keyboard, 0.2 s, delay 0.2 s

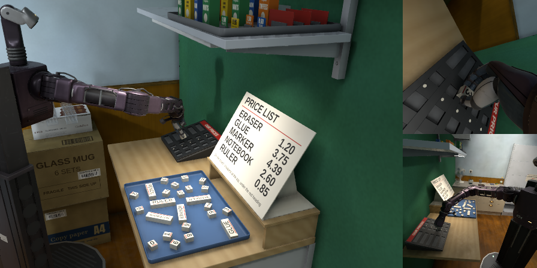R -88 680 1539, 39 92 0, -33 14 94, 17, tips 13 24 104, 20 54 105, 5 54 105, -9 36 47, -18 35 43. Base. Camera 758, 0 40 92, 100 -1 0

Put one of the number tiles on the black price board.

> a9 r2 s7 x14
